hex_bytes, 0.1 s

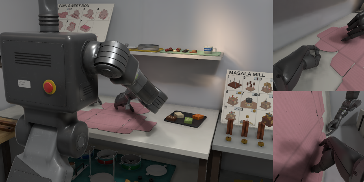R -63 524 1520, 20 78 59, -94 -1 34, 60, tips 11 -5 124, 12 96 125, 6 44 73, -10 41 64, -21 39 58. L -263 539 1595, 38 90 -23, -65 8 -75, 0, tips 32 -78 94, 28 -109 121, 5 -40 64, -10 -37 59, -22 -38 54. Base. Camera 536, 0 26 97, 100 -2 0

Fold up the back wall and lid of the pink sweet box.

8008008008008008006218008008008008008008008008008008008008008008008207FE7E38238637E9FEA800800800800800800800800800800800800800800800800800800
